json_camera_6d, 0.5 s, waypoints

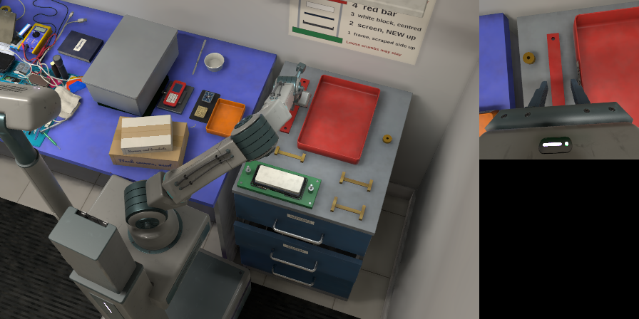R 189 -197 2004, 21 8 98, 93 29 -22, 46. Base. Camera 1689, -4 -51 -86
{"arm": {"position": [0.189, -0.197, 2.004], "rotation": [0.304, -0.952, 0.015, 0.930, 0.294, -0.220], "gripper": 0.046}, "base": [0.000, 0.000, 0.000]}

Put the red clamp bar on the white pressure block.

{"arm": {"position": [0.191, -0.194, 2.049], "rotation": [0.299, -0.954, 0.017, 0.933, 0.288, -0.217], "gripper": 0.046}, "base": [0.000, 0.000, 0.000]}
